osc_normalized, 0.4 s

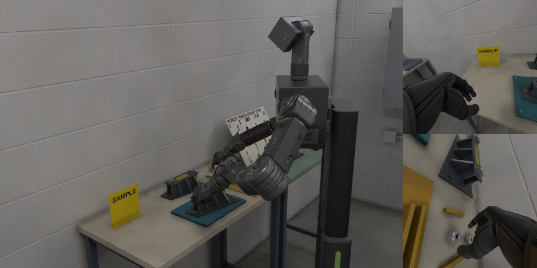R 411 -545 50, 11 -46 -88, 97 23 0, 26, tips 12 12 105, 13 66 105, 5 37 62, -8 34 55, -18 33 50. L 401 153 190, 7 -44 -89, -98 -19 1, 14, tips 13 -26 104, 20 -52 105, 5 -52 105, -9 -33 56, -18 -33 50. Base. Camera 196 1506 870, 14 -95 -29, -99 -14 -3

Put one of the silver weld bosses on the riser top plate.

[-0.006, -0.004, -0.145, 0.000, 0.000, 0.000, 0.52, -0.001, 0.039, 0.000, 0.000, -0.032, 0.000, 0.000, 0.000, 0.000, 0.000, 0.000, 0.000, 0.000, 0.000, 0.000, 0.000, 0.000, 0.000, 0.000, 0.000, 0.000, 0.65, 0.000, 0.000, 0.000, 0.000, 0.000, 0.000, 0.000, 0.000, 0.000, 0.000, 0.000, 0.000, 0.000, 0.000, 0.000, 0.000, 0.000, 0.000]
